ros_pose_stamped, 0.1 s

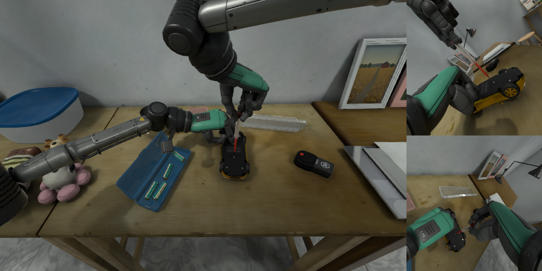R 560 -40 178, -2 -5 -100, 54 -84 3, 2, tips 15 39 124, 24 57 126, 6 54 124, -10 43 56, -22 41 52. L 607 -37 51, 11 -59 -80, -11 80 -60, 0, tips 21 -44 80, 17 -50 125, 6 -44 74, -10 -40 66, -22 -39 60. Base. Head 5 25. Camera 222 7 417, 74 7 -67, 8 -100 -2
right_pose: {position: {x: 0.5600, y: -0.0400, z: 0.1776}, orientation: {x: 0.960, y: 0.280, z: -0.017, w: 0.020}}
right_gripper: {position: 0.0017}
right_thumb: {thumb_x: 0.0149, thumb_y: 0.0386, thumb_z: 0.1240}
right_index: {index_x: 0.0238, index_y: 0.0567, index_z: 0.1256}
right_middle: {middle_x: 0.0057, middle_y: 0.0539, middle_z: 0.1245}
right_ring: {ring_x: -0.0104, ring_y: 0.0431, ring_z: 0.0562}
right_little: {little_x: -0.0219, little_y: 0.0414, little_z: 0.0515}
left_pose: {position: {x: 0.6067, y: -0.0374, z: 0.0505}, orientation: {x: -0.070, y: 0.947, z: -0.312, w: 0.033}}
left_gripper: {position: 0.0000}
left_thumb: {thumb_x: 0.0210, thumb_y: -0.0444, thumb_z: 0.0803}
left_index: {index_x: 0.0169, index_y: -0.0504, index_z: 0.1253}
left_middle: {middle_x: 0.0058, middle_y: -0.0436, middle_z: 0.0741}
left_ring: {ring_x: -0.0099, ring_y: -0.0401, ring_z: 0.0661}
left_little: {little_x: -0.0223, little_y: -0.0390, little_z: 0.0596}
base: {forward: 0.0000, left: 0.0000, turn_left: 0.000}
head: {pan: 0.081, tilt: 0.429}

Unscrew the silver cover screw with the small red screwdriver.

right_pose: {position: {x: 0.5516, y: -0.0415, z: 0.1752}, orientation: {x: 0.959, y: 0.283, z: 0.018, w: 0.023}}
right_gripper: {position: 0.0003}
right_thumb: {thumb_x: 0.0170, thumb_y: 0.0482, thumb_z: 0.1210}
right_index: {index_x: 0.0217, index_y: 0.0479, index_z: 0.1225}
right_middle: {middle_x: 0.0058, middle_y: 0.0527, middle_z: 0.1239}
right_ring: {ring_x: -0.0106, ring_y: 0.0433, ring_z: 0.0560}
right_little: {little_x: -0.0215, little_y: 0.0413, little_z: 0.0514}
left_pose: {position: {x: 0.6073, y: -0.0374, z: 0.0483}, orientation: {x: -0.069, y: 0.947, z: -0.311, w: 0.033}}
left_thumb: {thumb_x: 0.0206, thumb_y: -0.0438, thumb_z: 0.0805}
left_index: {index_x: 0.0162, index_y: -0.0531, index_z: 0.1253}
left_middle: {middle_x: 0.0058, middle_y: -0.0435, middle_z: 0.0740}
left_ring: {ring_x: -0.0098, ring_y: -0.0400, ring_z: 0.0664}
left_little: {little_x: -0.0222, little_y: -0.0388, little_z: 0.0601}
base: {forward: -0.0001, left: 0.0000, turn_left: 0.000}
head: {pan: 0.078, tilt: 0.429}
